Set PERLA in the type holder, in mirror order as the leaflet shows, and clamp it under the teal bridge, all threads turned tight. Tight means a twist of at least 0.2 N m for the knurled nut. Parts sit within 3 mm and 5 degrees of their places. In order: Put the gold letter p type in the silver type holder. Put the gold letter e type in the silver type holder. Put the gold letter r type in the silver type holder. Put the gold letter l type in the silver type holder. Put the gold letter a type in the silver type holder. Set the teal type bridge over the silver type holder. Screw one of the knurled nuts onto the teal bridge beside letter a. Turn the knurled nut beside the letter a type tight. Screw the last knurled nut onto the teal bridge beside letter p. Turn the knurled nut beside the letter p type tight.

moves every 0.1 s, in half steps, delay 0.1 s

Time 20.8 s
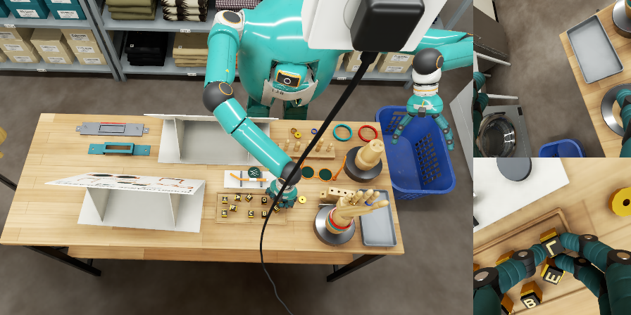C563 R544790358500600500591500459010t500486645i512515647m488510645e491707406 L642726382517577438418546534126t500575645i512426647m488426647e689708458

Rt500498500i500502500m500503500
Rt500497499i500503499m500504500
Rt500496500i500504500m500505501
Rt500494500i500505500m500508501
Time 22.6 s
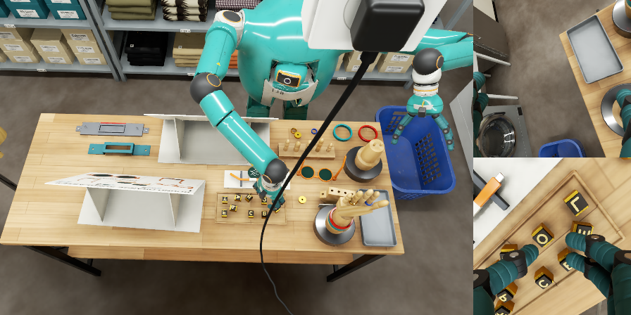C563 R529783356501600500572500430027t500478645i512521647m488522647e483701408 L642726382517577438418546534126t500575645i512426647m488426647e689708458

R397498483500572500500e447490517
R407502487501564501500e455496514
R433500488501546501500e471498512
R460500494500528500500
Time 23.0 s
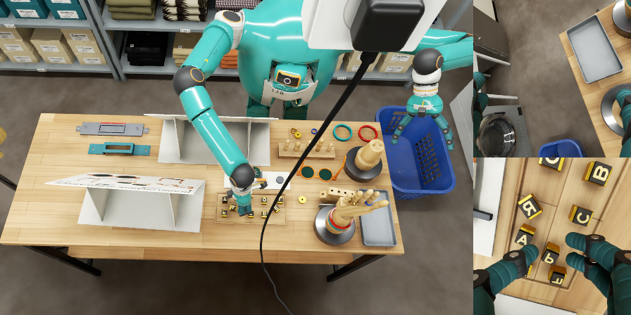C563 R508783352500600500529500404027t500478645i512521647m488522647e471698412 L642726382517577438418546534126t500575645i512426647m488426647e689708458

R481498497499514501500
hold
hold
hold
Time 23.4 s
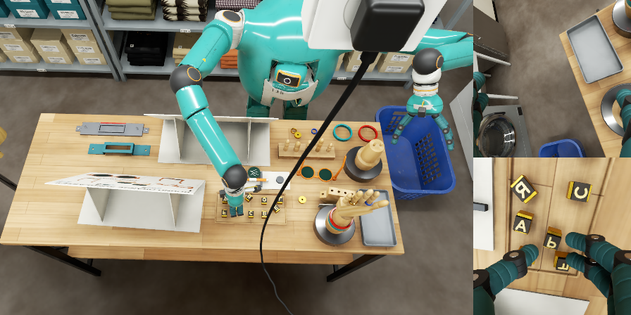C563 R504783352500600500520500402027t500478645i512521647m488522647e469698413 L642726382517577438418546534126t500575645i512426647m488426647e689708458

R500506500m500499500
R500512500500498500500t500503499i500497499m500497499
R501520501501498499500t500502500i500498500m500498500
R503524500i500498499m500498499
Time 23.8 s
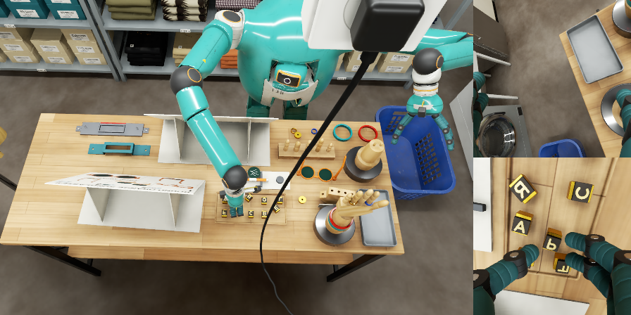C563 R504785352500600500521500402025t500479645i512520646m488520646e469699412 L642726382517577438418546534126t500575645i512426647m488426647e689708458

R501524499t500505499i500496499m500496499
R500518500t500500501i500500501m500500501
R500512500i500501501m500501501
R500508500
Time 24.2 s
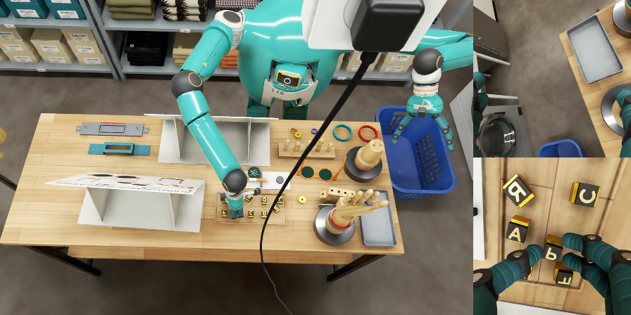C563 R504789352500600500521500402021t500481645i512518646m488518646e469702412 L642726382517577438418546534126t500575645i512426647m488426647e689708458

Rt500499500
hold
R500500500
hold
Rt500504500i500496500m500495500
Rt500505500i500495500m500494500
Rt500505500i500495500
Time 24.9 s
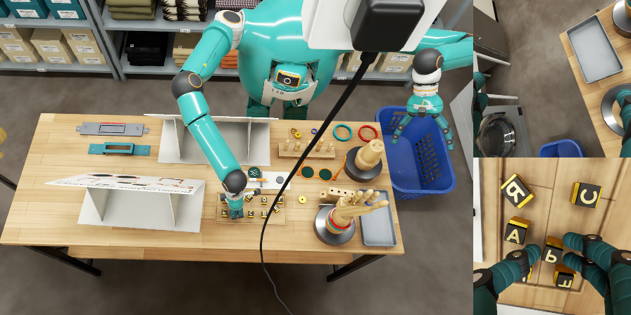C563 R504790352500600500521500402020t500481645i512518647m488517647e469703411 L642726382517577438418546534126t500575645i512426647m488426647e689708458

Ri500498500m500498500
Rt500503499i500498499m500497499
Rt500504498i500497498m500496498
Ri500497499
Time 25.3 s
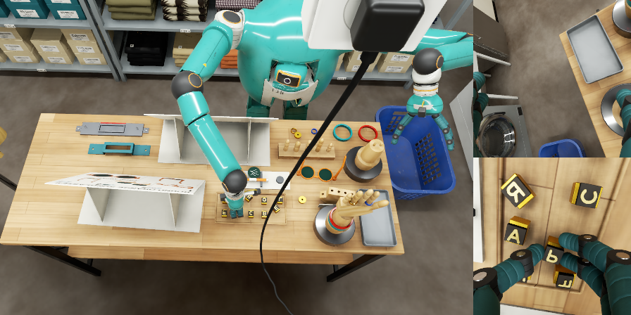C563 R504790352500600500521500402014t500484646i512514646m488515647e469703411 L642726382517577438418546534126t500575645i512426647m488426647e689708458

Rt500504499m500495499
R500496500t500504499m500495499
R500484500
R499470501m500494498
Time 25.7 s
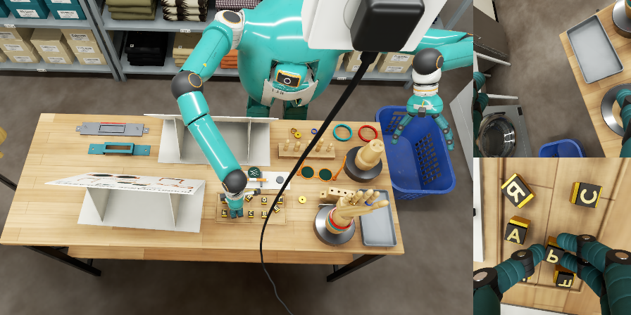C563 R504790352500600500521500402012t500485645i512512646m488514647e469703411 L642726382517577438418546534126t500575645i512426647m488426647e689708458

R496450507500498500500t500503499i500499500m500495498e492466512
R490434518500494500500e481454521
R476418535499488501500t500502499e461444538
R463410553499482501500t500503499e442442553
